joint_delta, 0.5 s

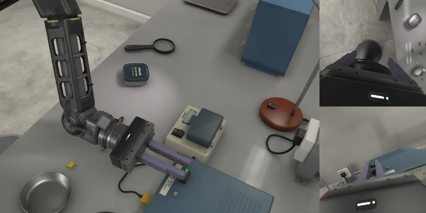R joints 6 47 -61 119 15 -68 -147, 397 -737 175, 47 -88 0, -87 -46 -18, 18. L joints -99 12 -56 106 -5 81 44, 320 -15 323, 0 0 -100, 0 -100 0, 110. Torso joints 595. Camera 111 -1012 756, 43 55 -72, 83 -55 6

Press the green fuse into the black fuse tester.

R508511506497504493504482 L500501500500500500500500
